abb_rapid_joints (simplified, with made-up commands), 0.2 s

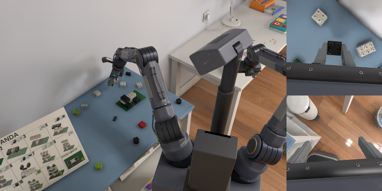R joints -11 21 16 96 -32 53 20, 509 -82 219, 36 13 -92, 33 -95 0, 110. L joints 21 39 -31 69 -20 50 68, 437 652 73, -6 40 -91, 99 16 0, 30. Torso joints 412. Base. Camera -766 27 1193, 69 24 -68, 30 -95 -3
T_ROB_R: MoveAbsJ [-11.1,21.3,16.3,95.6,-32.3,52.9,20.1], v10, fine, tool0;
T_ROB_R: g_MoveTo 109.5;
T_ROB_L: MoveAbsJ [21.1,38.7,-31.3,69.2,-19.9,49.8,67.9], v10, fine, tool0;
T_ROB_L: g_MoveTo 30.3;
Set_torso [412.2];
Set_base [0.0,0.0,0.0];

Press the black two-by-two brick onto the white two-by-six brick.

T_ROB_R: MoveAbsJ [-11.1,21.3,16.3,95.7,-32.2,52.9,20.1], v10, fine, tool0;
T_ROB_L: MoveAbsJ [12.6,36.8,-37.8,74.8,-20.0,55.6,85.5], v300, fine, tool0;
T_ROB_L: g_MoveTo 0.1;
Set_base [-0.1,0.1,0.0];
